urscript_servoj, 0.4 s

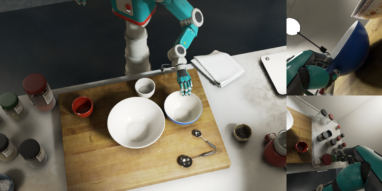R joints 143 -7 -84 45 -84 102 -126, 331 59 467, 0 0 -100, 100 0 0, 63, tips 10 -8 81, 14 69 82, 3 70 83, -8 70 80, -19 69 68. L joints -28 32 27 116 -19 -44 63, 272 416 93, 42 42 -81, -57 -57 -59, 4, tips 10 -35 79, 15 -46 83, 3 -51 82, -8 -58 80, -18 -42 73. Torso joints 449. Camera 962 701 1248, -43 -30 -85, -54 84 -2
servoj([2.4890, -0.1309, -1.4665, 0.7842, -1.4632, 1.7796, -2.2044]) # right
rq_move(0) # right
set_thumb([0.010, -0.008, 0.081]) # right
set_index([0.014, 0.069, 0.082]) # right
set_middle([0.003, 0.070, 0.083]) # right
set_ring([-0.008, 0.070, 0.080]) # right
set_little([-0.019, 0.069, 0.068]) # right
servoj([-0.4902, 0.5611, 0.4725, 2.0181, -0.3364, -0.7595, 1.1053]) # left
rq_move(240) # left
set_thumb([0.010, -0.035, 0.079]) # left
set_index([0.015, -0.046, 0.083]) # left
set_middle([0.003, -0.051, 0.082]) # left
set_ring([-0.008, -0.058, 0.080]) # left
set_little([-0.018, -0.042, 0.073]) # left
set_torso([0.449])

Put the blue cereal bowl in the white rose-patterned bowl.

servoj([2.4878, -0.1362, -1.4678, 0.7724, -1.4645, 1.7789, -2.2114]) # right
servoj([-0.4727, 0.5992, 0.4453, 1.9967, -0.3330, -0.7661, 1.1281]) # left
rq_move(89) # left
set_thumb([0.010, -0.002, 0.081]) # left
set_index([0.014, -0.052, 0.083]) # left
set_middle([0.003, -0.057, 0.083]) # left
set_ring([-0.008, -0.063, 0.080]) # left
set_little([-0.019, -0.053, 0.073]) # left
